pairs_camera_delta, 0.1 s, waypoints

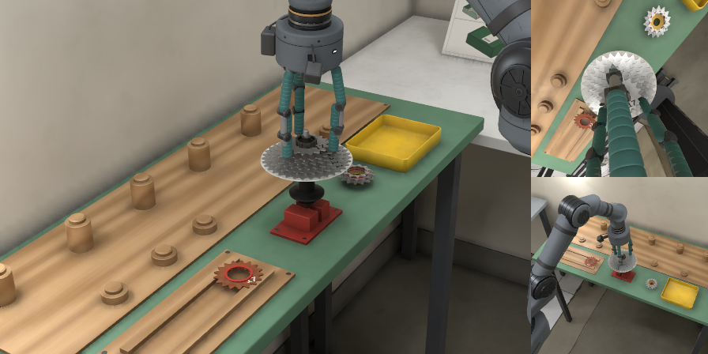R 65 -59 1404, 0 85 53, 72 -37 59, 71. Base. Camera 775, -3 -88 -48

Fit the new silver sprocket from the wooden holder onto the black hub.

position x=+0 y=+0 z=+0 grip=+10 | base forward=+0 left=+0 turn_left=+0.0
